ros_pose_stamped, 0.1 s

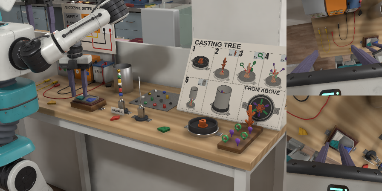R 323 -140 60, 0 0 -100, 40 -92 0, 41. L 415 148 299, 0 0 -100, 0 -100 0, 128. Base. Camera -844 -1363 658, 75 56 -35, 58 -81 -6
right_pose: {position: {x: 0.3231, y: -0.1403, z: 0.0603}, orientation: {x: -0.979, y: -0.204, z: 0.000, w: 0.002}}
right_gripper: {position: 0.0405}
left_pose: {position: {x: 0.4153, y: 0.1481, z: 0.2991}, orientation: {x: -1.000, y: 0.000, z: 0.000, w: 0.000}}
left_gripper: {position: 0.1280}
base: {forward: 0.0000, left: 0.0000, turn_left: 0.000}

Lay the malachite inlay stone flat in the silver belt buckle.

right_pose: {position: {x: 0.3183, y: -0.1731, z: 0.0693}, orientation: {x: -0.975, y: -0.221, z: 0.000, w: 0.002}}
right_gripper: {position: 0.0535}
left_pose: {position: {x: 0.4151, y: 0.1478, z: 0.2992}, orientation: {x: -1.000, y: 0.000, z: -0.001, w: 0.000}}
